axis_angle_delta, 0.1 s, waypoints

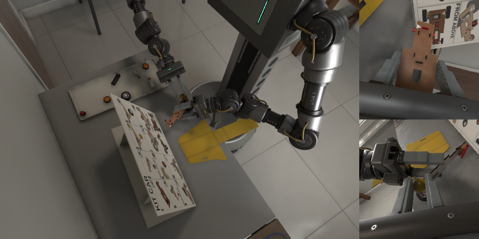R 407 28 98, 12 90 -42, 90 -28 -33, 20. L 448 77 50, 77 -50 -40, 22 -37 90, 59. Base. Camera 801 436 1032, -31 -31 -90, -79 61 6

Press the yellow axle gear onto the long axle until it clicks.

right position: -0.1 0.2 -0.5; rotation: -0.09 -0.43 -0.90 0.4; gripper: 1.4
left position: 0.0 0.0 0.0; rotation: -0.91 -0.41 0.01 0.5; gripper: 5.7
base: 0.0 0.0 0.0
